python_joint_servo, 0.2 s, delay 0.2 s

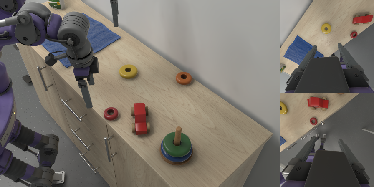R joints 5 6 67 4 80 -5, 439 -202 275, 2 6 -100, -1 -100 -6, 80. L joints -1 28 51 0 81 1, 517 167 303, 0 0 -100, 0 -100 0, 74. Torso joints 256. Camera 577 -827 930, 2 68 -73, 100 -5 -2
right.servo_j([0.092, 0.112, 1.175, 0.076, 1.401, -0.088])
right.gripper.move(0.080)
left.servo_j([-0.019, 0.484, 0.887, -0.003, 1.411, 0.019])
left.gripper.move(0.074)
torso.move(0.256)

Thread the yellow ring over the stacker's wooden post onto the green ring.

right.servo_j([0.116, 0.078, 1.323, 0.367, 1.372, -0.106])
right.gripper.move(0.074)
left.servo_j([0.010, 0.405, 1.244, 0.002, 1.410, -0.010])
left.gripper.move(0.062)
